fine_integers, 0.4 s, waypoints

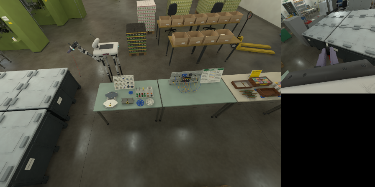R 628 306 675, 72 57 -38, 62 -79 -1, 13. Base. Camera -637 2199 1783, -1 -59 -81, -100 7 -4
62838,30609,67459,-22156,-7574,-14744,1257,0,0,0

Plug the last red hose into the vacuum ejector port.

62598,30550,67649,-22145,-7571,-14762,48,1617,332,2
